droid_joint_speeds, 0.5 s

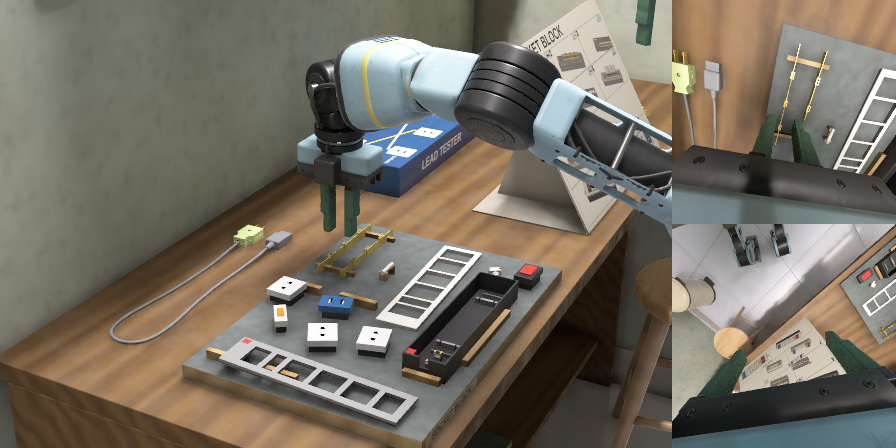R joints 163 -4 -73 65 -61 115 -99, 428 61 324, 0 0 -100, 0 100 0, 110. L joints -7 135 20 68 132 -75 116, 586 516 72, 1 -1 -100, -87 -48 0, 23. Torso joints 232. Base. Camera -617 1253 733, 77 -47 -42, -52 -85 0

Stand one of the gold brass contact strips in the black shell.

[0.00, 0.00, 0.00, 0.00, 0.00, 0.00, 0.00, 0.00, -0.05, -0.01, 0.00, 0.00, -0.01, 0.05, 0.00, 0.79, 0.000, 0.000, 0.000, 0.000]
